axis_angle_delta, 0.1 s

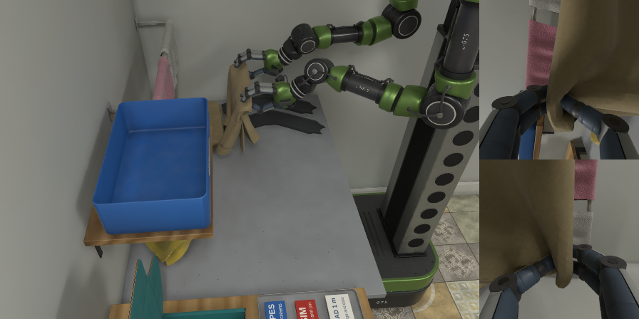R 564 -167 282, 100 0 -10, 10 7 99, 3, tips 0 -8 141, 12 12 146, -12 13 145. L 551 36 283, 99 1 -10, -10 -7 -99, 2, tips 0 8 141, 12 -11 145, -12 -11 146. Base. Camera 591 1063 1001, -1 -73 -68, -100 4 -3

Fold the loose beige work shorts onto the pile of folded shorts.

right position: 2.6 -3.3 0.2; rotation: 0.06 -1.00 0.00 2.5; gripper: 0.0; thumb: 0.0 1.4 -0.7; index: 0.0 -1.6 -0.7; middle: 0.0 -1.5 -0.7
left position: 2.6 -3.3 0.2; rotation: 0.06 -1.00 0.00 2.5; gripper: 0.0; thumb: 0.0 -1.5 -0.7; index: 0.0 1.5 -0.6; middle: 0.0 1.6 -0.7
